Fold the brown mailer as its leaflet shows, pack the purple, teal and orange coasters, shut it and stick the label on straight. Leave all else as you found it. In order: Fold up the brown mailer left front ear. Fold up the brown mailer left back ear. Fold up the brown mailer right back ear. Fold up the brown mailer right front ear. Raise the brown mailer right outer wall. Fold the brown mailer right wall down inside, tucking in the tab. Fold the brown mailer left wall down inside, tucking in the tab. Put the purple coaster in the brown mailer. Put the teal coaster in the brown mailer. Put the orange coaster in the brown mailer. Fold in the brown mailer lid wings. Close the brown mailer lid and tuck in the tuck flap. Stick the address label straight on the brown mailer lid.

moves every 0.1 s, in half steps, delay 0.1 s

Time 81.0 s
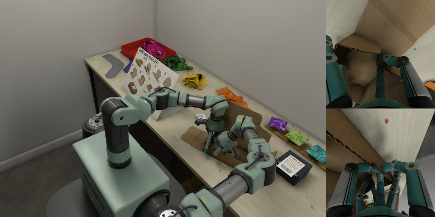C540 R572738450470594518406468511000t500493631i511505631m495502631e579666369 L570740474503600503449499586066t500506645i590442632m493494646e496677475

Li491503507
Li489501507
hold
R492506492 L498510498i490502507
R490506488498502500500 L498508492504500498500i492503506
R489504480498504500500 L500508486504504498500i493503506
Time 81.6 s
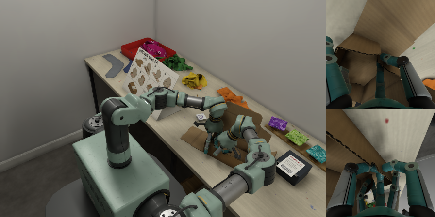C540 R572738450470594517406468511000t500493631i511505631m495502631e579666369 L570740474506600507449497586065t500506645i588440633m493494646e494678476

R487504474498508500500 L501506480504506498500
R487502468500510500500 L501506474504510500500
R489502466500512500500 L501506470504510500500
R489502462500514500500 L503506466504512500500
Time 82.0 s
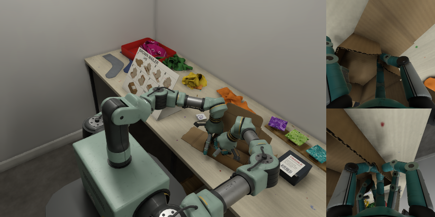C540 R571738447471594518407468515000t500493631i511505631m495502631e582665366 L570740472506600506452497588067t500507645i590440631m493494646e494678476

R489502462498514500500 L505506464504512498500
R487502460498514500500 L505506462504514498500
R487502460498514500500 L505506462504514498500
R487502458500516500500 L505506462502514498500
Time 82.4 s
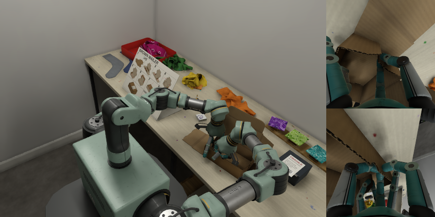C540 R570738443472594521408468522000t500493631i510505631m495502631e585664359 L571740467507600506459497591067t500507645i590440631m492495646e496678475

R489502460500516500500 L505506462502514498500
R489502462500514500500 L505508464504512498500
R489504466498512500500 L505508466504512498500
R489504468498512500500 L503508470504510498500
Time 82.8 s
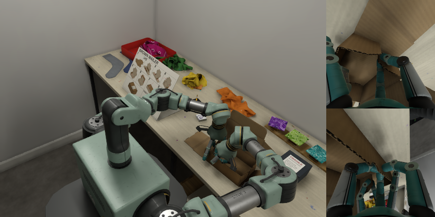C540 R569738436474594524411468531000t500493631i510505631m495502632e589663352 L572740460507600505468497595067t500507645i590440631m492495646e497678474

R489506470498510500500 L503510472502510498500
R491506474500508500500 L503510476504508498500
hold
R494506488498504500500 L500510492
